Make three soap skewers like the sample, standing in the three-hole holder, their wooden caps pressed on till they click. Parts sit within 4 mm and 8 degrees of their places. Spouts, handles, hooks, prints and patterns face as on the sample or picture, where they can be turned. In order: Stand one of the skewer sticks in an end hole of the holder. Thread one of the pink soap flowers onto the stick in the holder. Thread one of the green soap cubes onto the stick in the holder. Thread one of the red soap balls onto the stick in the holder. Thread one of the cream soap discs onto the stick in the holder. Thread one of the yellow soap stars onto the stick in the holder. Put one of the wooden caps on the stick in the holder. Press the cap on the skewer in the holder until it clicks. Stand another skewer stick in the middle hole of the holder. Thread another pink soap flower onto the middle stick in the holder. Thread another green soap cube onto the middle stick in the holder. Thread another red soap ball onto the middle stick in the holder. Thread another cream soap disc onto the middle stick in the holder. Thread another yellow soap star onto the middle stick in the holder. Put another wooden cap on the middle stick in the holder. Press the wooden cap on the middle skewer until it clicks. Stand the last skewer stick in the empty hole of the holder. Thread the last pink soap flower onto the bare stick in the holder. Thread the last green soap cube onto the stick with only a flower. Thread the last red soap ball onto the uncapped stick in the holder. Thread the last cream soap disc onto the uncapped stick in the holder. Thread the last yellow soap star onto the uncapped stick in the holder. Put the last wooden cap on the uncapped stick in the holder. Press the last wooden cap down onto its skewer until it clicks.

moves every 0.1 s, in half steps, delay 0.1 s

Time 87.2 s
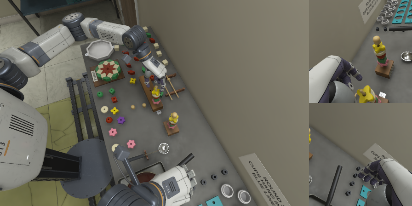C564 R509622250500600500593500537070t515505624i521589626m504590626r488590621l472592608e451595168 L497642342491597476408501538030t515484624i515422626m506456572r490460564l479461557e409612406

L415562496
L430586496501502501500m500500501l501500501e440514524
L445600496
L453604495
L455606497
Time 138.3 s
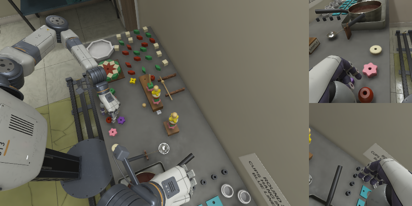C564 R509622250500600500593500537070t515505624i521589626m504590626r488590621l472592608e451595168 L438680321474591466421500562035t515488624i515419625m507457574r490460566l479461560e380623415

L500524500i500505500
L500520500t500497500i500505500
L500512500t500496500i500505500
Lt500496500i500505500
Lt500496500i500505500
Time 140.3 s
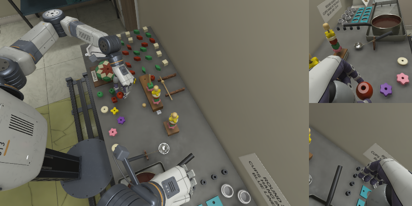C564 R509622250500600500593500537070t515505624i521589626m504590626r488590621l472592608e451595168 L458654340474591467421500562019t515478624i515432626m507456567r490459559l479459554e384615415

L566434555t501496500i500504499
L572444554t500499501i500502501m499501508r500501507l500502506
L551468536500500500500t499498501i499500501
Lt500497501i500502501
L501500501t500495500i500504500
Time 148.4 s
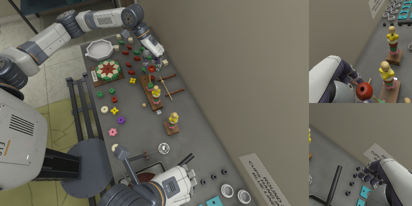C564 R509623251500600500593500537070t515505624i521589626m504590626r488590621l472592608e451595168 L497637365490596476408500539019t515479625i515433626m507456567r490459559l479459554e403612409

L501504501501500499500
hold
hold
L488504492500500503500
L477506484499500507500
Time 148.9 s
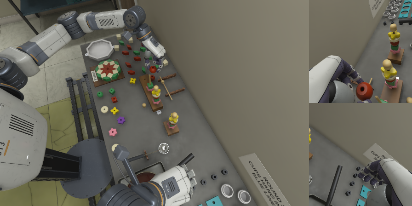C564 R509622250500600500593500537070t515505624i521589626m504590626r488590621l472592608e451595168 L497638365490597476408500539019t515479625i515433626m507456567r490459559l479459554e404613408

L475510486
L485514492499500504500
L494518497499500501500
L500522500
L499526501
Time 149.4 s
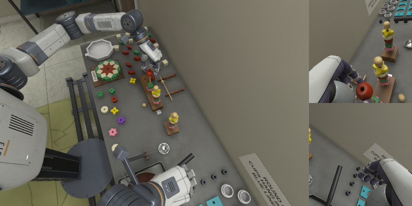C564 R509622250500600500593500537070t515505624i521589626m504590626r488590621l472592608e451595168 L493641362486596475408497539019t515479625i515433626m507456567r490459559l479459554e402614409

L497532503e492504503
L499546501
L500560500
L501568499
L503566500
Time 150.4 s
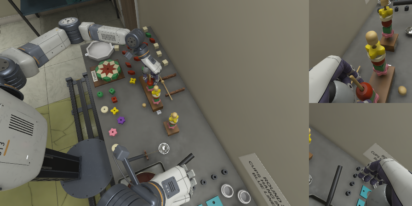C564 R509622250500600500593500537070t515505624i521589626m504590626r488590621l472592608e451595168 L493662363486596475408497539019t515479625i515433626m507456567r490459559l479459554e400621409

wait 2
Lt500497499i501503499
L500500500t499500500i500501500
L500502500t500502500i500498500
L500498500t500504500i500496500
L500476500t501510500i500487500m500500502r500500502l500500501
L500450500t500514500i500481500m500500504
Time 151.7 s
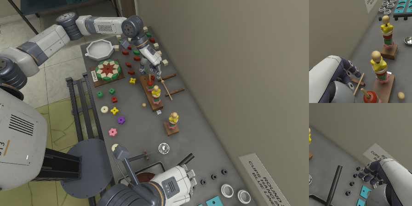C564 R509622250500600500593500537070t515505624i521589626m504590626r488590621l472592608e451595168 L492645362487596475408497540043t515493625i515413625m506457573r490459562l478460556e401615410

L413522465500518500500m500500501r500500502l500500502
L403548461500522500500r500500502
L406558461499522499500
L407562462499522499500r500501501
L410564462499522499500r500501501
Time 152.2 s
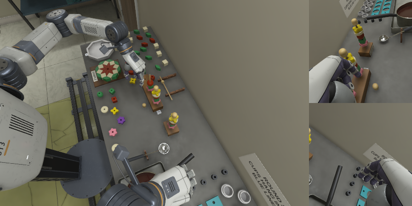C564 R509622251500600500593500537070t515505624i521589626m504590626r488590621l472592608e451595168 L471650354484596478416498554043t515493625i515413625m506457574r490459565l478460558e387615415

L412564463500522500500l501501501
L412566463500522500500
L412566463500522500500
L413564465499522499500
L412564463499522499500
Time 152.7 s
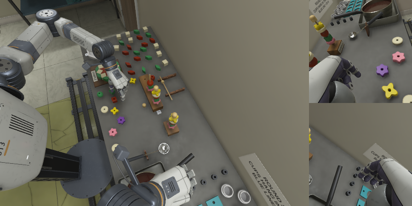C564 R509622251500600500593500537070t515505624i521589626m504590626r488590621l472592608e451595168 L448666344481596482428499569043t515493625i515413625m506457574r490460566l479461559e374616417

L415562466499520499500
L431550472501516499500
L452534481500512500500
L477516490500506500500
L493506496
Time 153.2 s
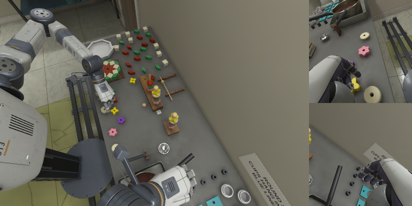C564 R509622250500600500593500537070t515505624i521589626m504590626r488590621l472592608e451595168 L431679337480597484438500579043t515493625i515413625m506457574r490460566l479461559e366616417

hold
hold
hold
L501512501t500496500i500506500
L501526501
L500532500i500506500
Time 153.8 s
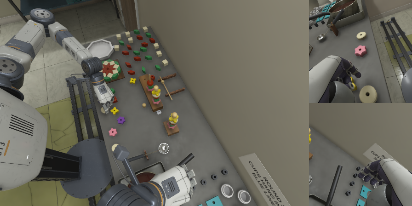C564 R509622250500600500593500537070t515505624i521589626m504590626r488590621l472592608e451595168 L429682336479597484440500580040t515491625i515416625m506457574r490460566l479461559e366616417

L500530500t500497500i500505500
L500524500t500497500i500505500
L500520500t500497500i500505500
Lt500496500i500505500
Lt500496500i500504500
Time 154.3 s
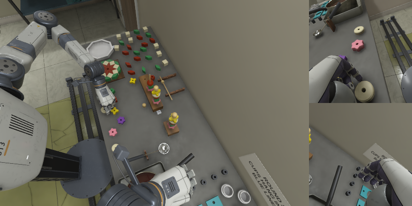C564 R509622251500600500593500537070t515505624i521589626m504590626r488590621l472592608e451595168 L429688336479597484440500580032t515487625i515424625m506457574r490460566l479461559e368619417

L500502500t500496500i500504500
Lt500495500i500504500
Lt500495500i500504500
L500498500t500495500i500504500
L501480499t500494500i500504500
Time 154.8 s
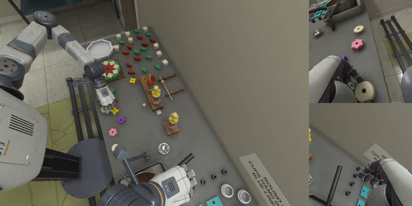C564 R509622251500600500593500537070t515505624i521589626m504590626r488590621l472592608e451595168 L429688337479597485440500580025t515483625i515429625m506457574r490460566l479461559e368619417

L507458501t500498500i500502500
L527436511500496500500t500494499i500506499m500500498r500499498l500500498
L548424522500494500500t500495499m500500497r500500497e511480502
L564420528500492500500t500493499i500508499m500500497r500500497l501500497
L572420530499492501500i501508498m500500497r500500497
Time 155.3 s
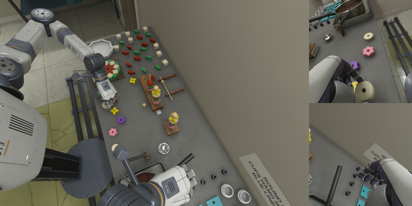C564 R509622250500600500593500537070t515505624i521589626m504590626r488590621l472592608e451595168 L434677339480597484438500579022t515481625i515430626m506457572r490460564l479461558e368616417

L575422530499492501500m500500497r500500497l501499498
L572422530500492500500m500500497l500499498
L572422530500492500500
L572420530500490500500m500499498r500499498l500499498
L574422532500490500500
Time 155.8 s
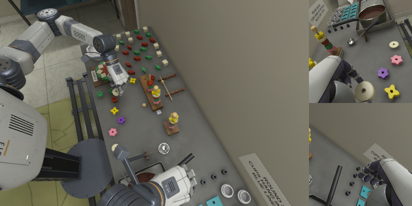C564 R509622250500600500593500537070t515505624i521589626m504590626r488590621l472592608e451595168 L454655347481596482432500573022t515481625i515431625m506457568r490460561l479460555e377615417

L575426533500492500500
L580434534500492500500e560488487
L585444534500490500500
L593460538501490499500
L597478539501490499500
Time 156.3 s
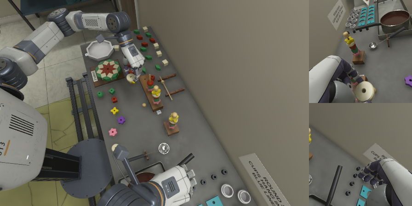C564 R509622251500600500593500537070t515505624i521589626m504590626r488590621l472592608e451595168 L472639355482596481427500568023t515481625i515431625m506456567r490459559l479459553e392613413

L600498542501490499500
L594514539500490500500
L575518530
L552516520501496499500
L525510511
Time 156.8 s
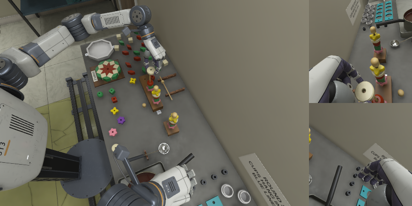C564 R509622251500600500593500537070t515505624i521589626m504590626r488590621l472592608e451595168 L496639364483596479422500562023t515481625i515431625m506456567r490459559l479459553e409614406

Le500494500
hold
L500500500
hold
L494502495499500499500
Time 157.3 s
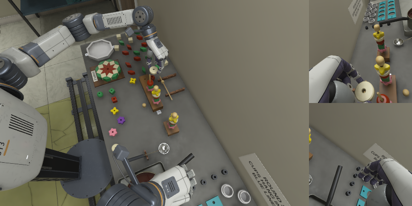C564 R509622251500600500593500537070t515505624i521589626m504590626r488590621l472592608e451595168 L498639365484597480421500562023t515481625i515431625m506456567r490459559l479459553e411613405

L478504486497500494500
L471506484497500494500
L475510489497500494500
L485514492
L494518495
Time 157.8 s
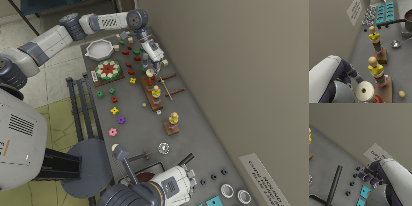C564 R509622251500600500593500537070t515505624i521589626m504590626r488590621l472592608e451595168 L494641363488597478421504562023t515481625i515431625m506456567r490459559l479459553e406615408

L497522500
L497528503
L497540503
L500552500
L503554500
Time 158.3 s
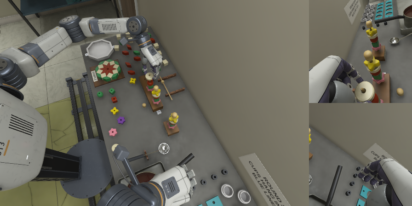C564 R509622250500600500593500537070t515505624i521589626m504590626r488590621l472592608e451595168 L493649362488597477421505562023t515481625i515431625m506456567r490459559l479459553e403618408

L504538498
L501520499
hold
hold
hold
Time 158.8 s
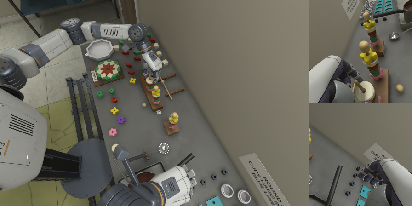C564 R509622250500600500593500537070t515505624i521589626m504590626r488590621l472592608e451595168 L493656362488597477422504562023t515481625i515431625m506456567r490459559l479459553e403621408

hold
L500502500t500496500i500503500
L500502500t499500500i500501500
Lt500502500i500498500
L501500501t500504500i500496500
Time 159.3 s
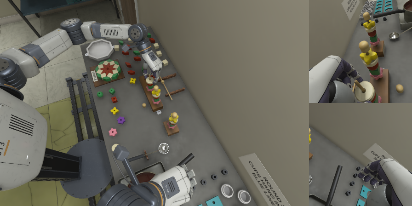C564 R509622250500600500593500537070t515505624i521589626m504590626r488590621l472592608e451595168 L493656362488597477422504562024t515482625i515430626m506456567r490459559l479459553e403621408

L501480499t500507500i500490500m500500502r500500502l500501501
L501454499t500505500m500501504r500501504l500500503
L499430499t500501500m500501505r500501504l500500503e506470503
L490424493m500500505r500500504l500500503e502468504
L462454479497502503500m500500503r500500502e481480512
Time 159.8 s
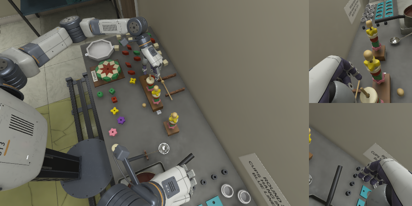C564 R509622250500600500593500537070t515505624i521589626m504590626r488590621l472592608e451595168 L493646362488597477422505562034t515488625i515420625m506457571r491460563l479459556e404618408

L432496462496504504500m500500502r500500502l500500502e457494521
L413528453496504507500l500500501
L410536451496504507500
L414546452495506509500l500501501
L418556453493506507500
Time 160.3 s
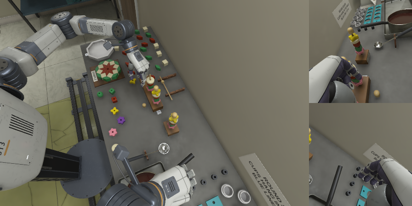C564 R509622251500600500593500537070t515505624i521589626m504590626r488590621l472592608e451595168 L475647352483595475423503564033t515487625i515420625m506457574r491460565l478460558e394616413

L424566456493506507500
L427572461495506509500
L432576462495506509500
L434578462495504506500
L437580465495504506500
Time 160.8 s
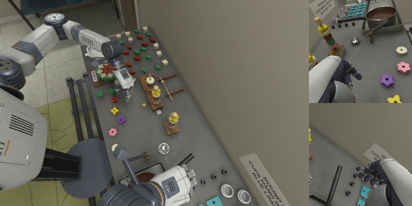C564 R509622251500600500593500537070t515505624i521589626m504590626r488590621l472592608e451595168 L456665341475593472426501568033t515487625i515420625m506457574r491460565l478461559e382620415

L440578468496504507500
L452562473497504506500
L468542482497504503500
L484522491
L494508497
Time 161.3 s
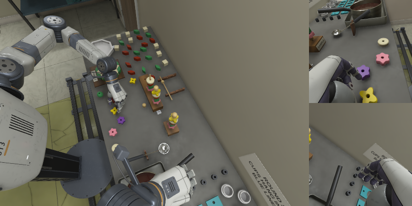C564 R509622250500600500593500537070t515505624i521589626m504590626r488590621l472592608e451595168 L444680335470591470429500570033t515487625i515420625m506457574r491460565l478461559e377623415

hold
hold
L500512500t500495500i500505500
L500524500e503500500
L500532500t500495500i500505500
L500530500t500495500i500505500
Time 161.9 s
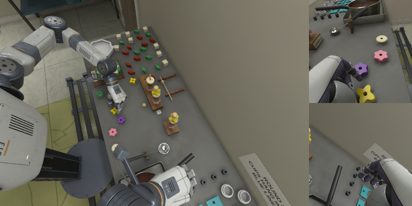C564 R509622251500600500593500537070t515505624i521589626m504590626r488590621l472592608e451595168 L443683334470591470429500570027t515483625i515424625m506457574r491460565l478461559e377624415

L500526500t500495500i500505500
L500518500t500495500i500505500
L500510500t500494500i500505500
Lt500494500i500505500
Lt500494500i500506500
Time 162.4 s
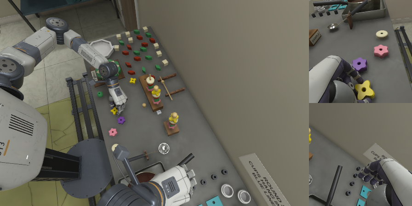C564 R509622251500600500593500537070t515505624i521589626m504590626r488590621l472592608e451595168 L443688334470591470429500570018t515476625i515430626m506457574r491460565l478461559e378625415

Lt500494500i500506500
L500502500t500496499i500503499
L500498500t500492498i501507498m500500499r499500499l501500499
L501480501t500487496i501511497m500500497r500500497l501500497
L506458505500498500500i501511497r500500497
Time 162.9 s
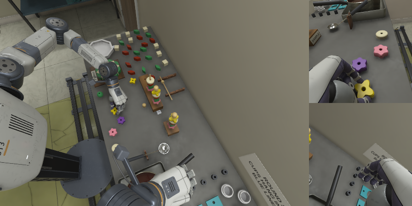C564 R509622250500600500593500537070t515505624i521589626m504590626r488590621l472592608e451595168 L443688334470591470429500570012t515473625i515434626m506456573r490460565l479461559e378625415

L524440521500492500500t501492498i501508498m500500497r500500497
L542432538500488500500t501496499i501505499m500500497r500500497l500500498
L558430552500486500500m500500497l500500498
L561432558500484500500m500500497r500499498l500499498
L564434560500482500500
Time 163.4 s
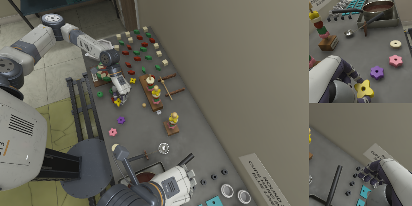C564 R509622250500600500593500537070t515505624i521589626m504590626r488590621l472592608e451595168 L452672343473591468423500564012t515473625i516433626m506456568r490460560l479460555e377621416

L562434559500482500500
L564432558500484500500
L565432559500484500500
L564434558500484500500e530484497
L565434559500482500500
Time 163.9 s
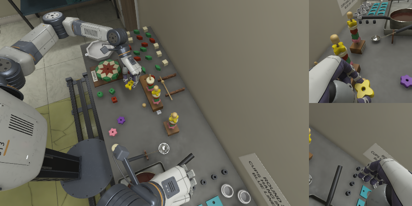C564 R509622250500600500593500537070t515505624i521589626m504590626r488590621l472592608e451595168 L469655357478591464414500552012t515473625i516433626m506456567r490459560l479460554e382618415

L564434558500482500500
L559438554500484500500
L547450543500488500500
L533466529500492500500
L516484518
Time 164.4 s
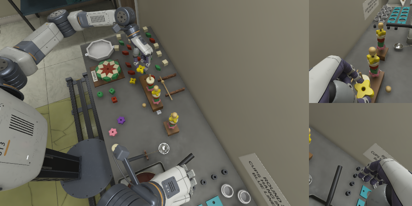C564 R509622251500600500593500537070t515505624i521589626m504590626r488590621l472592608e451595168 L483641370482590461409500540012t515473625i516433626m506456567r490459560l479460554e390615414

L506494505501498499500
hold
hold
hold
L512502487
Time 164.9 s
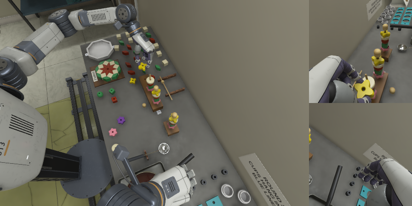C564 R509622251500600500593500537070t515505624i521589626m504590626r488590621l472592608e451595168 L484639371484591461408500539012t515473625i516433626m506456567r490459560l479460554e392614413

L526502475
L536504466
L536506466500498500500
L528508472
L519512482
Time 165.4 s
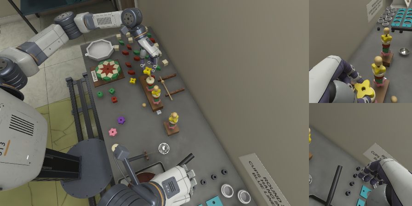C564 R509623250500600500593500537070t515505624i521589626m504590626r488590621l472592608e451595168 L491640365484591461408500539012t515473625i516433626m506456567r490459560l479460554e399615411

L508516491
L500522497
L493528502
L490532505
L486536506
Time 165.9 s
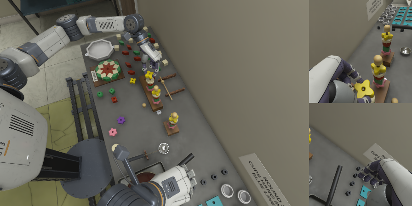C564 R509622251500600500593500537070t515505624i521589626m504590626r488590621l472592608e451595168 L492646363484591461408500538012t515473625i516433626m506456567r490459560l479460554e400617410

L485534508e481506507
L488522505e483498507
L496508502
L507504495
L515504492
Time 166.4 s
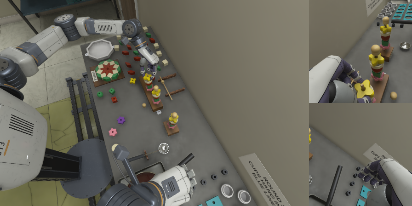C564 R509622251500600500593500537070t515505624i521589626m504590626r488590621l472592608e451595168 L490651364484591461408500538012t515473625i516433626m506456567r490459560l479460554e396618411

L515504495
L511504497
hold
hold
hold
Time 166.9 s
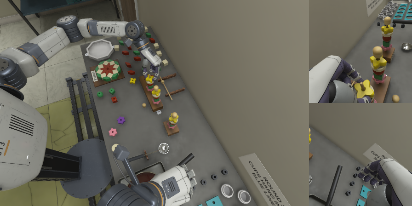C564 R509622250500600500593500537070t515505624i521589626m504590626r488590621l472592608e451595168 L492652363484591461408500538012t515473625i516433626m506456567r490459560l479460554e399619410

Lt500497499i500503499
L500502500t500499500i500501500
Lt500502500i500498500
L500500503t500504500i500496500
L507492517t500511500i500489500m500500502r500500502l500500501
L514484532l500501503
L517490537501508499500i500494500m500500505l500502503
L517504532505518494500t500502500m500500505r500500502l501502503
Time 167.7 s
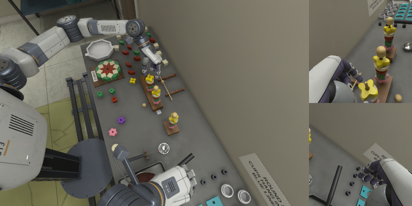C564 R509622250500600500593500537070t515505624i521589626m504590626r488590621l472592608e451595168 L494651366484591461408500538027t515482625i515424626m506456568r491459561l479460555e400619410

L514526518508528491500m500500504l500500502
L510542507512534489500m500500502r500500502l500500502
L508552500514538488500m500500501r500500502
L508552500514538488500
L507554501514538488500r499500502
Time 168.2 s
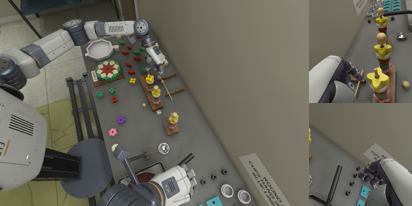C564 R509622251500600500593500537070t515505624i521589626m504590626r488590621l472592608e451595168 L497657371483594472419503559029t515484625i515422626m506457574r491460564l478461559e407622406

L507554501512536487500
L508552500512536487500r500500501
L507552498512538489500
L507552498512538489500e529506477
L506550500511534488500e523510480
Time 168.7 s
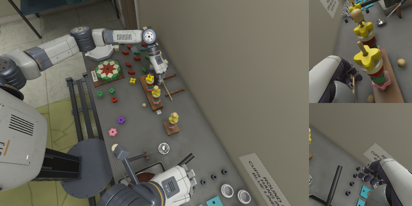C564 R509622251500600500593500537070t515505624i521589626m504590626r488590621l472592608e451595168 L499671372486598487443503582029t515484625i515422626m506457574r490460566l478461559e414626400

L504538501509528490500e518510484
L503528500507520493500e511508488
L503514500504510496500
L501504501501504499500
hold
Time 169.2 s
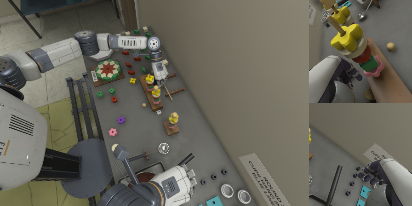C564 R509622251500600500593500537070t515505624i521589626m504590626r488590621l472592608e451595168 L500680372492600496462500593029t515484625i515422626m506457574r490460566l478461559e418628397

hold
hold
L500514500t500494500i500506500
L500526500
L499532499t500494500i500506500
L501530499t500495500i500506500
